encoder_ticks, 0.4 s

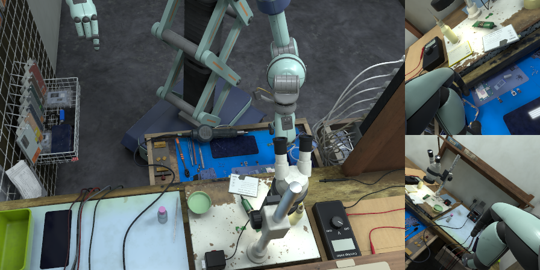R joints 88 43 -79 116 72 -47 25, 524 -10 374, 17 25 -95, 54 79 31, 21, tips 14 22 124, 15 73 125, 6 43 74, -10 40 66. L joints -15 16 38 127 13 -98 24, 305 500 93, -14 -13 -98, -64 -75 19, 33, tips 15 -14 109, 15 -80 111, 6 -44 75, -10 -40 66. Torso joints 392. Camera 1011 662 1103, -48 -29 -83, -59 80 6
3050,2532,1148,3371,2868,1508,2328,21,14,22,124,15,73,125,6,43,74,-10,40,66,1882,2236,2480,3487,2201,932,2318,33,15,-14,109,15,-80,111,6,-44,75,-10,-40,66,392

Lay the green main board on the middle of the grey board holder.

3050,2532,1148,3371,2868,1508,2328,21,14,22,124,15,72,125,6,43,74,-10,40,66,1935,2184,2411,3454,1976,889,2635,33,15,-14,110,15,-80,111,6,-44,75,-10,-40,66,392
